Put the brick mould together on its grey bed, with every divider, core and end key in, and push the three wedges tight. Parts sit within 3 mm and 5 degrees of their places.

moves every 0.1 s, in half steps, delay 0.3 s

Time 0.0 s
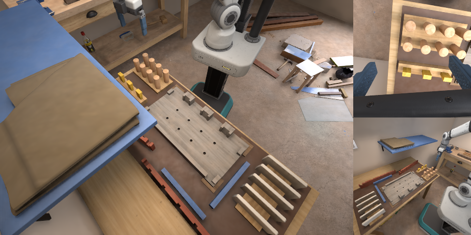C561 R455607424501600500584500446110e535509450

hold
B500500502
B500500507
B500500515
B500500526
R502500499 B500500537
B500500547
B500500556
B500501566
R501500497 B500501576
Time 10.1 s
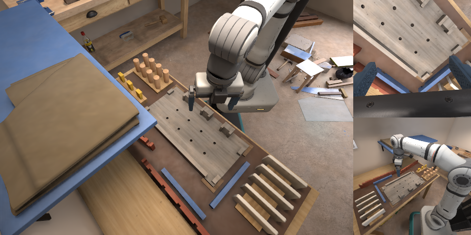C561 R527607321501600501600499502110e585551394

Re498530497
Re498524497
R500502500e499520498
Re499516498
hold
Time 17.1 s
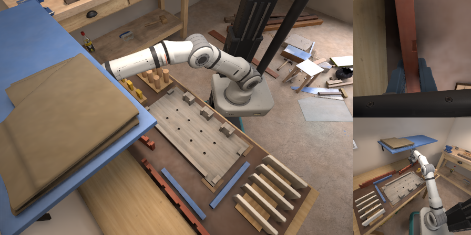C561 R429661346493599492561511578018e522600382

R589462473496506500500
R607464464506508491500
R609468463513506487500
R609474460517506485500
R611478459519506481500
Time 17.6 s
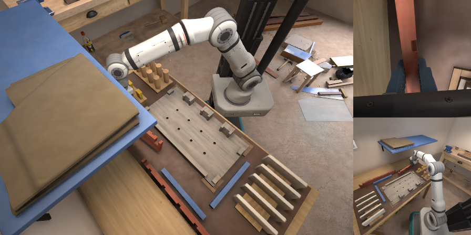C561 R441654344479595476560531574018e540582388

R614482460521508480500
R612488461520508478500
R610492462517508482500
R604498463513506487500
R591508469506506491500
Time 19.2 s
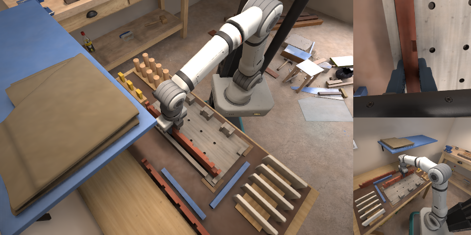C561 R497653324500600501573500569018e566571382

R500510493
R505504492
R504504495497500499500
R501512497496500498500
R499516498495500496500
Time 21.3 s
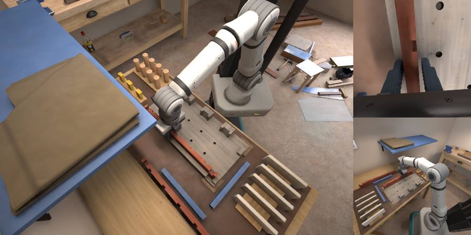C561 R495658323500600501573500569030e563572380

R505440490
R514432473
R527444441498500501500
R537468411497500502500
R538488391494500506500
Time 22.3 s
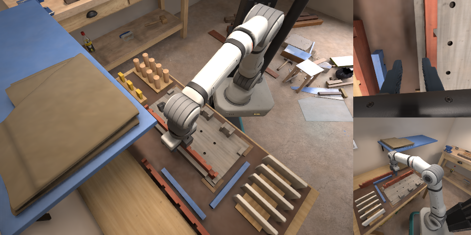C561 R503643300495600497573506569030e565574373

R478514408
R476518423
R479518444
R484520463
R488514481
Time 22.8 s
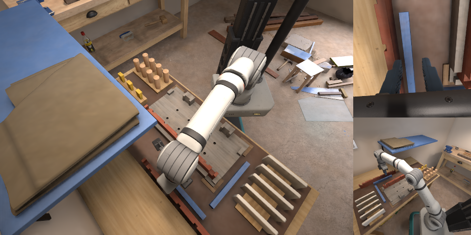C561 R501645273500600501573500568030e554593348

R496506493
hold
hold
R498508501499500498493
R497516499
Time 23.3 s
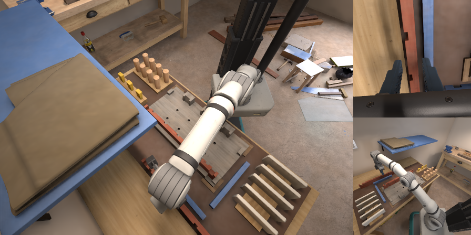C561 R497649264500600501573500568030e549605339

R497520499
R500516500
R498508501
hold
R500500500
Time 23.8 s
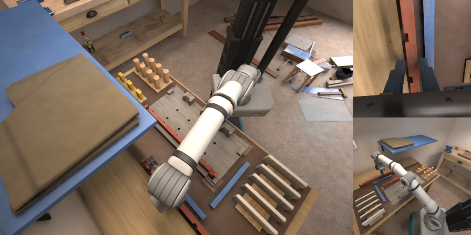C561 R497651264501600500573500568023e549605340

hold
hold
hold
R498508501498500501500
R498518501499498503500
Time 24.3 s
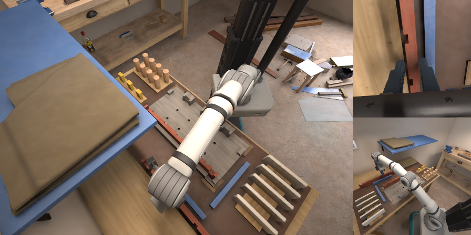C561 R497652264500600500573500568023e549604340

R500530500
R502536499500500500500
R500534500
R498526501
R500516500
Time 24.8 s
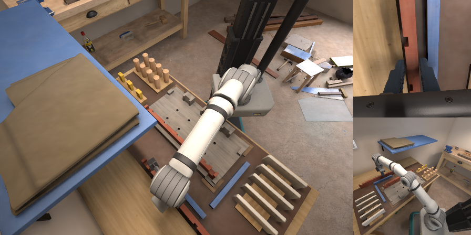C561 R497656264499600500573501569023e550603341

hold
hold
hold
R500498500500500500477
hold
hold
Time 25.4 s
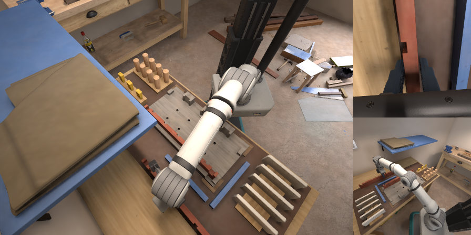C561 R497661264500600500573501568023e550603341

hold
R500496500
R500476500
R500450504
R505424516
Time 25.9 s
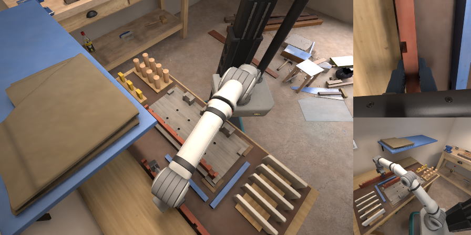C561 R497661264500600500573500568018e550603341

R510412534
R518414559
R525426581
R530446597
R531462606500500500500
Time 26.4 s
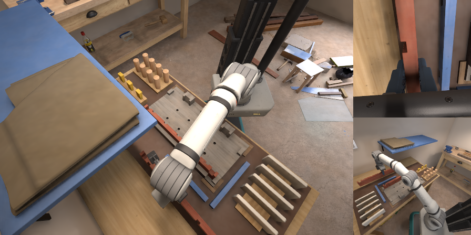C561 R498646268499600500573501568018e551600343

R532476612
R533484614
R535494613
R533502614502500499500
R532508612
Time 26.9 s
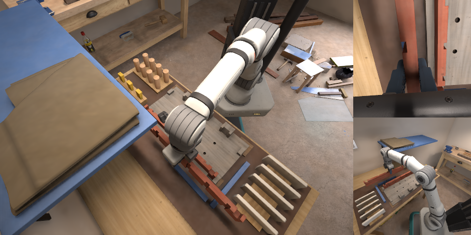C561 R506636294499600499573501568018e562578365

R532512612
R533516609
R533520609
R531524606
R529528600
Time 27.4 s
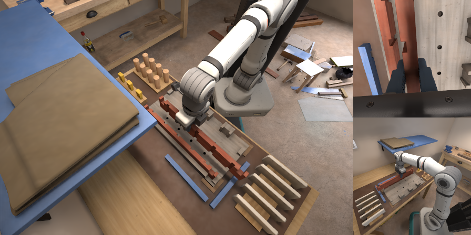C561 R514638322499600500573501568018e577567388

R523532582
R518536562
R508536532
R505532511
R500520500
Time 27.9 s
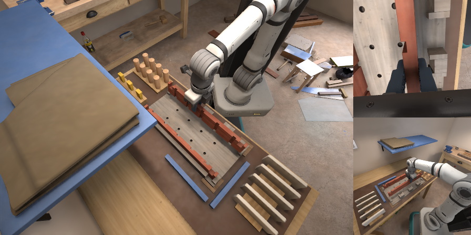C561 R522645347499600500573501568018e591563404

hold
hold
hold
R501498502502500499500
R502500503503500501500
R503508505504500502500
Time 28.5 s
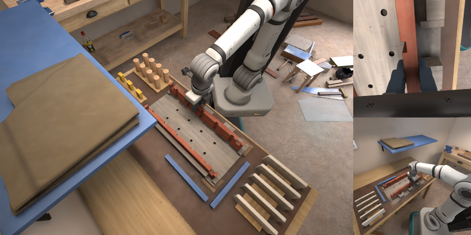C561 R523651350499600500573500568018e592563405

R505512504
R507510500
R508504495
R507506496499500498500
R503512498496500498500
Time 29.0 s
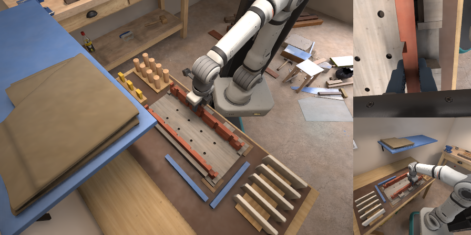C561 R523653350498600502573500568018e592563405

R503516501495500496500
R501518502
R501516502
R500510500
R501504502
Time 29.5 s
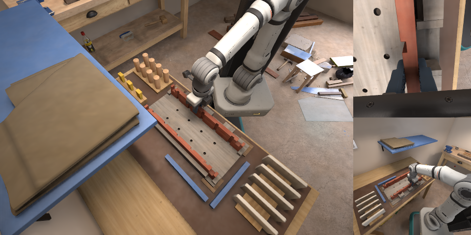C561 R524656350500600500573500568018e592563405

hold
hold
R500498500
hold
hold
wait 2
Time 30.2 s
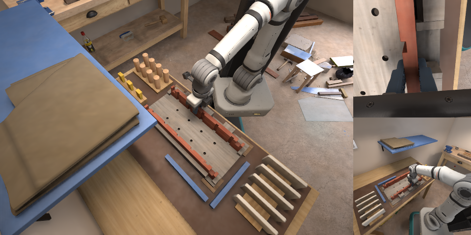C561 R524657350500600500573500568018e591563404

hold
hold
hold
hold
R500500500500500500512
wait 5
R500488500
R500468500
R508448495
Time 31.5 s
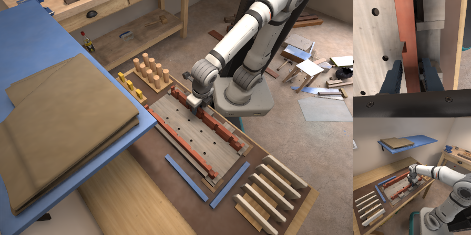C561 R524657350500600500573500568030e591563404

R521438485
R543444466
R567464444
R583482429
R590490425
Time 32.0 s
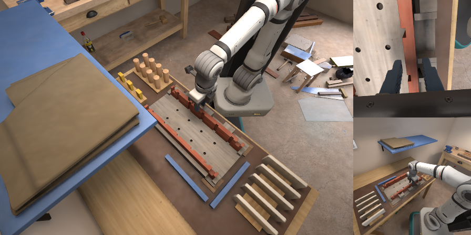C561 R527647348500600500573500568030e594563407

R590494425499500498500
R591496427
R590498425
R590500425
R590502425
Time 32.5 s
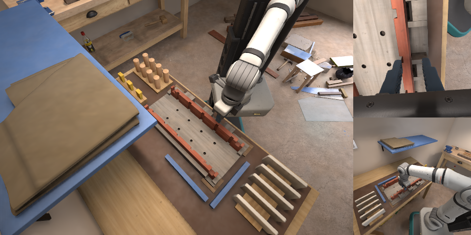C561 R548642331499600501573500568030e595563408

R590504425
R588504426
R588506426
R589508428
R586510430
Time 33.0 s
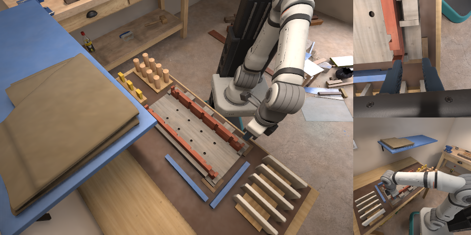C561 R570642312499600501573500568030e593563401

R577512435
R565514445
R551516457
R535516469
R520514483
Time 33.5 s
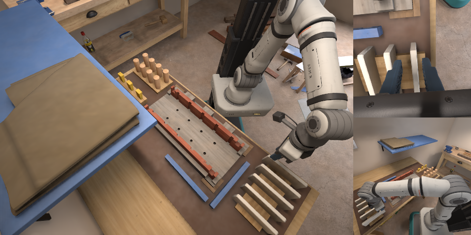C561 R591644294499600501573500568030e594565386

R507508493499500498500
hold
hold
hold
R500516500
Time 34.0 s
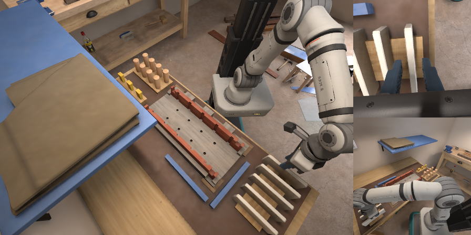C561 R598648289500600500573500568030e596567379

R497532499
R497542499
R499542498
R500536500
R500526500500498500500
R500512500
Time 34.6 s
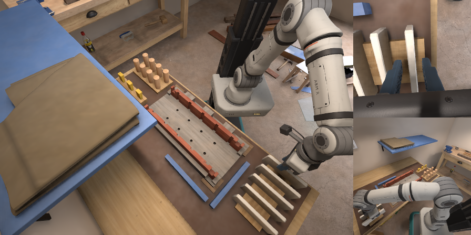C561 R597653289500600500573500568030e595567378

hold
hold
hold
R500500500500500500470
hold
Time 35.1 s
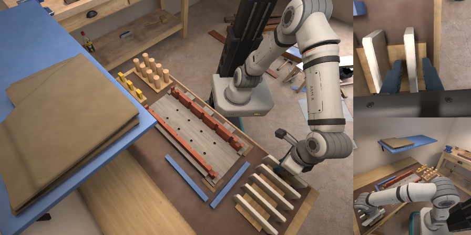C561 R597659288500600500572500569030e596568376

hold
hold
hold
hold
R498486501
R499464503
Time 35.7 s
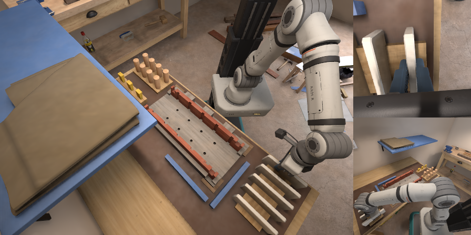C561 R597659288500600500572500569011e596568376

R489442509500506500500
R472430520499514498500
R450434536500522500500
R430442551500530500500
R417456559500536500500
R410466563500538500500
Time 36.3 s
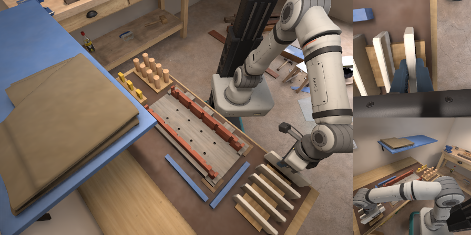C561 R595649290500600500575500566011e595567381

R410474563501540502500
R411480565503540501500
R410484563503538501500
R410488563501538502500
R410490563501540502500
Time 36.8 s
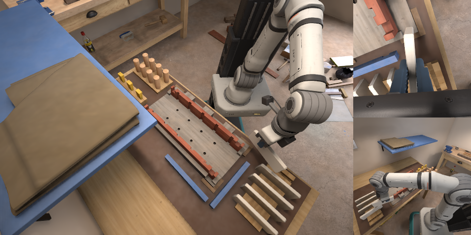C561 R575638305501600499592500540011e592564395

R411492565500540500500
R410494563500540500500
R410496563501540502500
R408498564501538502500
R408500564501538502500
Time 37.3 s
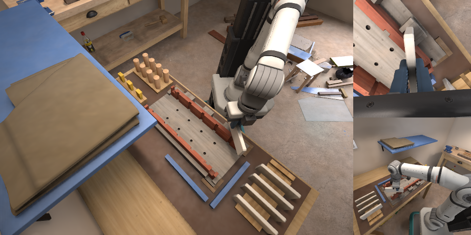C561 R552635321501600499600499506011e593563404

R408500564501540502500
R410502563501540502500
R410504563501540502500
R408506564501538502500
R409508562503538501500
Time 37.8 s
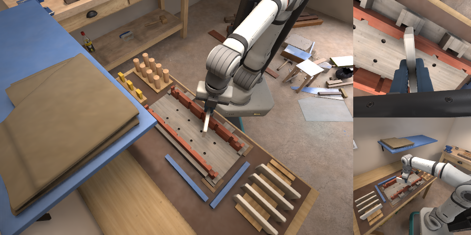C561 R530634338501600499596499472011e593563405

R412510559503538501500
R421514554501534502500
R433514547501528502500
R446512538501522502500
R460510527500518500500
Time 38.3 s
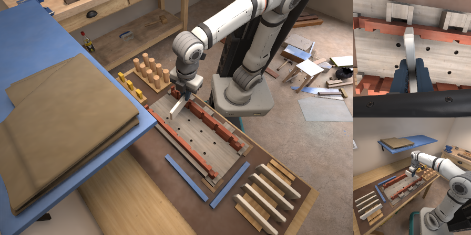C561 R508635354501600500581499442011e586564402

R476506518500512500500
R488502507
hold
hold
hold
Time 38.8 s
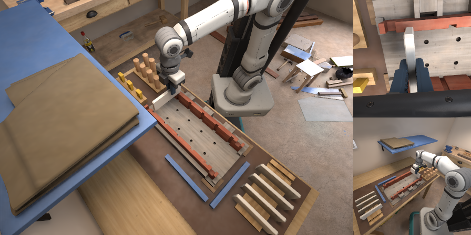C561 R495638363501600500569499427011e579564400

R500504496
R499508494499498503500
R500516496
R500526500
R500542500
R499552498
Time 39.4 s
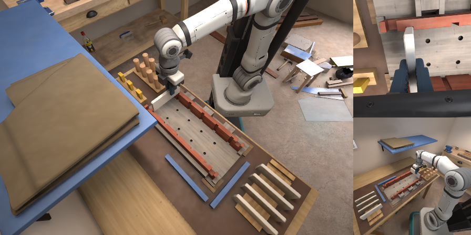C561 R495639362500600500568500427011e578565400

R499556498
R500552500
R500540500
R500526500
R500512500
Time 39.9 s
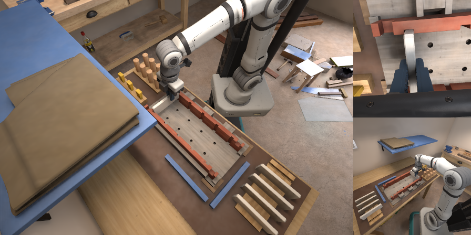C561 R494650362499600500569501427011e576565399

hold
hold
R500500500
hold
hold
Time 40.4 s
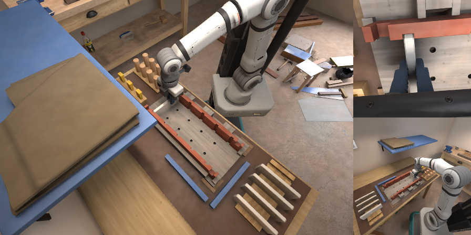C561 R494655362500600500569500428011e575565398

hold
R500500500500500500500
hold
hold
hold
R500500500500500500519
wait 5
R500494500
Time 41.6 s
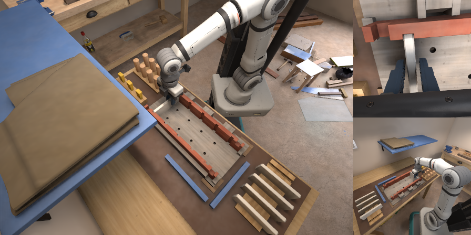C561 R494655362500600500569500428026e575565398

R500474500
R507456496500498500500
R525450480500488500500
R548456460500478500500
R567470442500468500500
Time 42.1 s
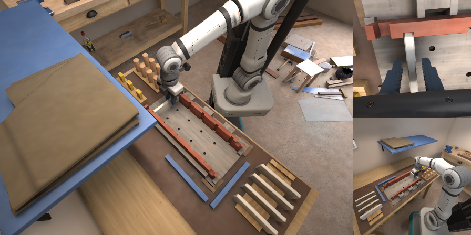C561 R494652362500600500569500428030e575565398

R580484431500462500500
R584494427500460500500
R587498427499460498500
R586498425499460498500
R586502425499458498500
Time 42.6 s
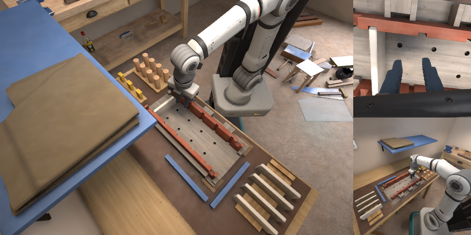C561 R509644349499600500584501446030e584564400

R586502425500458500500
R587502427500460500500
R586502425499460498500
R586504425499458498500
R586506425499458498500
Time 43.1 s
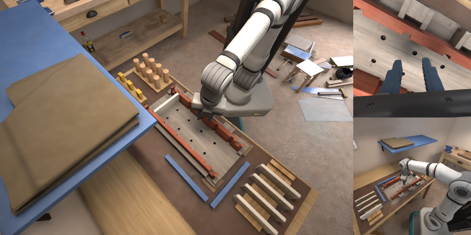C561 R528644332499600500597501476030e589563400

R586508425500460500500
R586508425500460500500
R586508425499458498500
R586508425499458498500
R584510424499460498500
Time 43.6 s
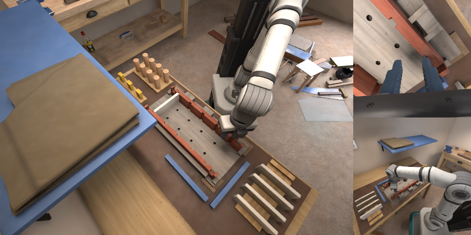C561 R552645312499600500599501515030e589564395

R586512425500460500500
R584514427500460500500
R582516428499460498500
R576522434499464498500
R556534451500472500500
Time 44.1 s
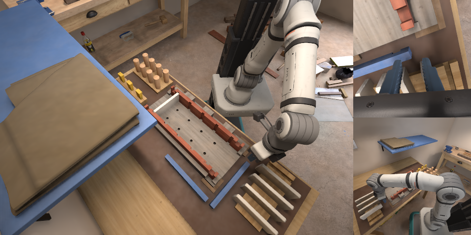C561 R571647295499600500589501546030e590566383

R535546469500482500500
R514546484
R504536495
R500520500
hold
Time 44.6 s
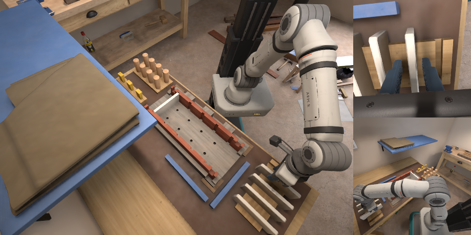C561 R588656280499600500573501569030e593570370

hold
R500498500500500500470
hold
R500500500
hold
hold
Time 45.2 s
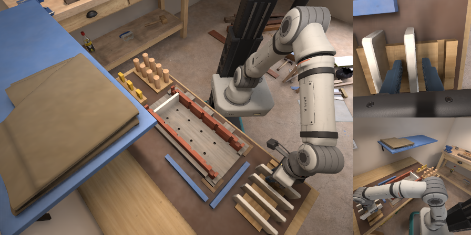C561 R588659280499600500573501569030e593571368

hold
hold
R498484501
R497460502500502500500
R483438515499510498500
R462432533500522500500
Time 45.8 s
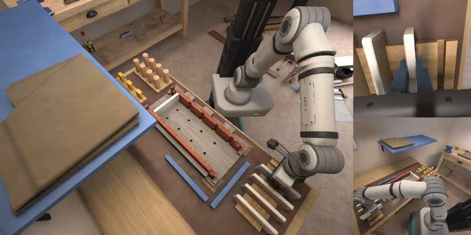C561 R588659280499600500573500569011e593571368

R441432549500532500500
R432436557500538500500
R428442562500540500500
R426448563500540500500
R426454563500540500500
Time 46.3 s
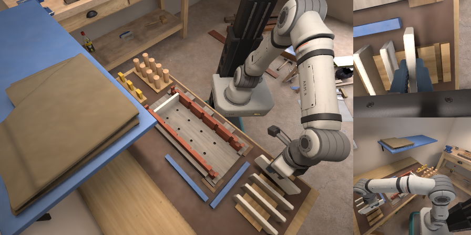C561 R581645285500600500581500559011e591568376

R426460563502542499500
R426464563502542499500
R425470561501542502500
R426476563501540502500
R426480563501540502500
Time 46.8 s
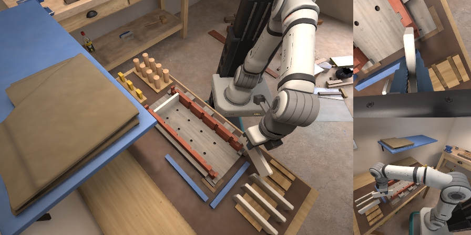C561 R563633301500600499596500526011e590565390

R426484563500542500500
R428490562502542499500
R428496562502540499500
R425502561501540502500
R425508561501540502500
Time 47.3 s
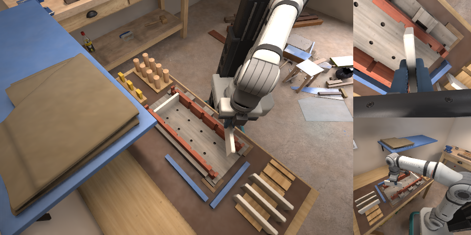C561 R544627317500600499599500490011e590563398

R425516561501542502500
R427526560500542500500
R429532561500540500500
R435534555501536502500
R444536547503530501500
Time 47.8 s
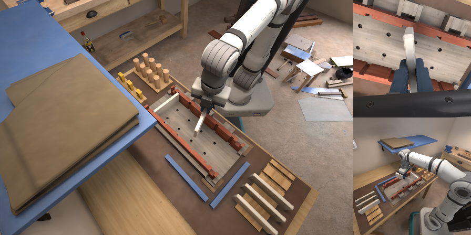C561 R527627332501600500591499459011e589563401

R457534536501524502500
R466530528500518500500
R479518515500512500500
R490508506
hold
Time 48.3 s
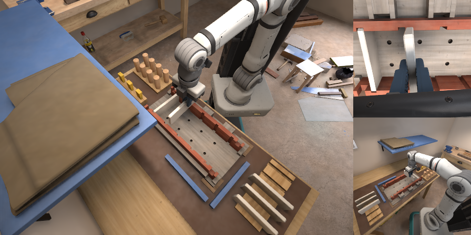C561 R510636346501600500572499431011e585564400

hold
hold
R502502499
R502506499501498502500
R501516497
R499528498
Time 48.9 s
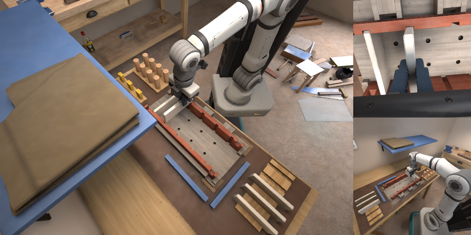C561 R507639348501600500568499427011e583564399

R500542500
R500552500
R500556500498500501500
R500552500
R500540500
